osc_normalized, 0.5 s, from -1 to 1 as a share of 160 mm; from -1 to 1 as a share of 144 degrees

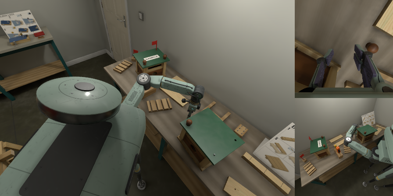R 544 -439 76, 0 0 -100, 98 -19 0, 56. Base. Camera -102 -267 957, 63 16 -76, 24 -97 0

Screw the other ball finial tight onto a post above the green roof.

[0.309, -0.072, 0.020, 0.003, -0.002, 0.026, 0.06, 0.000, 0.000, 0.000]
